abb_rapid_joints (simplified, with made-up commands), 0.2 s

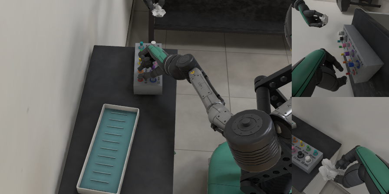R joints 107 72 -119 103 -75 32 -168, 507 -249 120, -10 35 -93, 96 28 1, 10, tips 12 28 126, 24 54 126, 7 51 127, -10 42 56, -21 41 51. L joints 77 47 -101 114 10 -30 16, 514 28 80, 74 2 -67, -12 99 -11, 5, tips 16 -32 124, 15 -62 126, 7 -43 72, -10 -40 64, -22 -40 58. Torso joints 307. Base. Camera 385 897 960, 9 -65 -75, -99 -13 0
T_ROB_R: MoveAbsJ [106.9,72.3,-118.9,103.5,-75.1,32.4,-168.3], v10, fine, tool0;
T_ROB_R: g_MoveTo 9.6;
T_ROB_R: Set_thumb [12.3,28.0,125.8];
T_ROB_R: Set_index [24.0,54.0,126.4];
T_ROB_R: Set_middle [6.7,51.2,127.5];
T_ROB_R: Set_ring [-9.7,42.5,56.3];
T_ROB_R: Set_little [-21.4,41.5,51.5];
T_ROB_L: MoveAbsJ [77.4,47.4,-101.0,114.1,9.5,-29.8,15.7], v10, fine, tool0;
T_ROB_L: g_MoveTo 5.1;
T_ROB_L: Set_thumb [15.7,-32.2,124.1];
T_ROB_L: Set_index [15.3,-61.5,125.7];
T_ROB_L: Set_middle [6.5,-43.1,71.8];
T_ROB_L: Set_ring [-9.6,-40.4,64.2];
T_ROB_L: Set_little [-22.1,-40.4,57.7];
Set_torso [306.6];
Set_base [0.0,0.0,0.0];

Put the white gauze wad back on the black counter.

T_ROB_R: MoveAbsJ [107.0,72.4,-118.9,103.5,-75.2,32.5,-168.3], v10, fine, tool0;
T_ROB_R: g_MoveTo 0.0;
T_ROB_R: Set_thumb [15.4,43.8,122.2];
T_ROB_R: Set_index [22.2,46.5,123.8];
T_ROB_R: Set_middle [5.6,42.8,123.1];
T_ROB_R: Set_ring [-10.0,42.7,56.4];
T_ROB_R: Set_little [-21.0,41.5,51.7];
T_ROB_L: MoveAbsJ [82.3,48.6,-102.7,117.4,13.3,-31.3,15.4], v150, fine, tool0;
T_ROB_L: g_MoveTo 4.7;
T_ROB_L: Set_thumb [15.4,-32.0,124.1];
T_ROB_L: Set_index [15.3,-61.3,125.7];
T_ROB_L: Set_middle [6.5,-43.1,73.8];
T_ROB_L: Set_ring [-9.6,-39.9,65.0];
T_ROB_L: Set_little [-21.1,-39.4,59.7];
Set_base [0.1,0.0,0.0];
